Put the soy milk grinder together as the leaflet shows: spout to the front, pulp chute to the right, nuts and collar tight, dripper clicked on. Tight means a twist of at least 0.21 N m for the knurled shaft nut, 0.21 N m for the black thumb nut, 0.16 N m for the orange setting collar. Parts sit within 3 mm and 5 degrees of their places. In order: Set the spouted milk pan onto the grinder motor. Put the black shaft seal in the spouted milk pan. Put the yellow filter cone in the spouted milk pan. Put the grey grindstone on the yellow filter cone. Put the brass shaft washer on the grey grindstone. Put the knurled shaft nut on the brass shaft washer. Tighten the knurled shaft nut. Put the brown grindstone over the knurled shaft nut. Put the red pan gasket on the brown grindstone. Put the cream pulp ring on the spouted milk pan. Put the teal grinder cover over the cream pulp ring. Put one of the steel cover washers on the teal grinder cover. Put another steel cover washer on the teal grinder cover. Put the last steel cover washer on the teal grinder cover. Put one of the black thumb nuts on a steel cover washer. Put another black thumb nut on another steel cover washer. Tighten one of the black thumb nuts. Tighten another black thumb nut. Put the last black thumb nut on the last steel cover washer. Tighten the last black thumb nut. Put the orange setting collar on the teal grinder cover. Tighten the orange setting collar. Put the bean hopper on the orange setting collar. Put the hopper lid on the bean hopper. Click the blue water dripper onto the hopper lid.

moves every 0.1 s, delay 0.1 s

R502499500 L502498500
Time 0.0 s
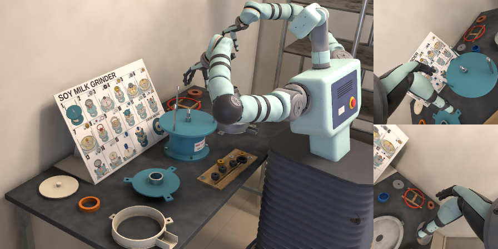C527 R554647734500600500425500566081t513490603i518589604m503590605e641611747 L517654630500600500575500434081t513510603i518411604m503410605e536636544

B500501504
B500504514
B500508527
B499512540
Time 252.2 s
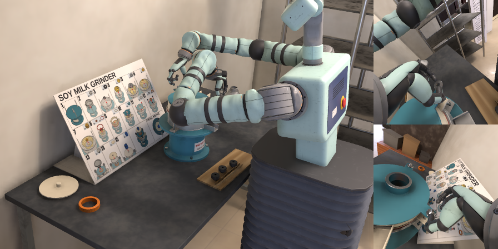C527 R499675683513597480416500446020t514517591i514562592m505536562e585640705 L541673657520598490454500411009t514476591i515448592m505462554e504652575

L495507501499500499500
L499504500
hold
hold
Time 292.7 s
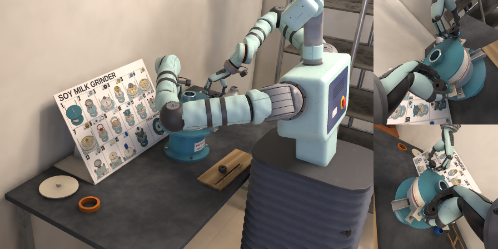C527 R538675658501600502401501483033t513516604i520562605m505562605e606607715 L497675638500600498500498400034t513484605i520438605m505437606e497642543

R501498500498452500500 L500498500501453500500m501500500
R499498500499452500500e502523507 L500499500501452500500
R499499499499448500500 L501499499500448500500t500498500m500501500
R500499499498445500500t499504500i500496500m500495500 L501498500500446500500t500494500i500504501m500506500
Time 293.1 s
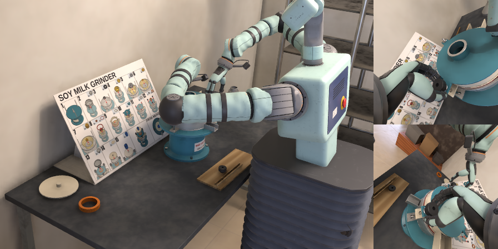C527 R537675658501600502440503420034t513516604i520563605m505562605e608615718 L497675637501600499569499427033t513484605i520438605m505438606e496636547

R501497498497445500500 L501498500500445501500i500504501
R501497498497455500500i500496500 L501498499499456501500t500494500i500505500m500506500
R501498498499473500500t500504500i500501500m500501500 L501497499499473501500t501500499i500508499m500501499
R502498498500487500500 L501497499499486501500i500507499
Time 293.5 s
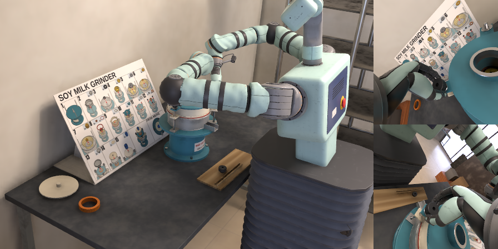C527 R537674658500600500500500400027t513519604i520560605m505559605e598624715 L496675638501600500598499482026t512481605i520443606m505442606e497627561

Rt500502500i500498500m500498500 Lt501494499i500502500m500504499
Rt500507498i499495499m500494498 Lt501487498i499503499m500506499
Rt501512497i499493499m500492498 Lt501484497i499505498m500508498
Rt501506499i500497500m500496499 Lt501486497
Rt501508499m500496499 Li499506498
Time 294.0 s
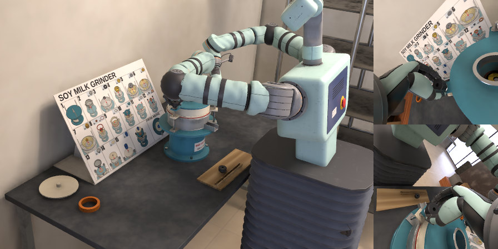C527 R538674658500600500504500400025t513521604i520558605m505558605e598625715 L496675638500600499599500487024t513479605i521444605m506442606e497625563

R500498499t501509498i500497499
R500498498t500510498 L501498498i498506498
Rt500512497i499494499m500493498
Rt500513497 Lt500485496i498507498m499509497
Rt500514497i499494499m499492498 Lt501484496i499508498
Rt500515496 Lt501483495i499509498m499510496
R500498498500505501500t501517495i499493498m500492497 L501498498501505500500
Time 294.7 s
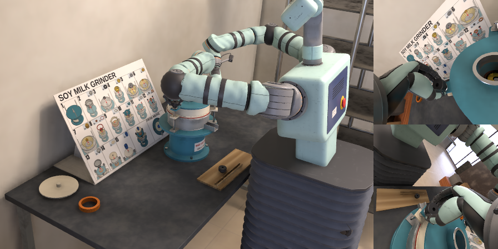C527 R538674658500600500504500400024t513521604i520557605m505557605e598625715 L497675638500600499599500486023t513479605i520443605m505442606e497625563

R500499498500525500500m500492497 L501498498500525499500
R499499499500545500500e526484510 L502498498500545499500t500483495
R499499499501554500500 L502498498501554500500
R500499499501554501500t499516496 L501498498501555500500
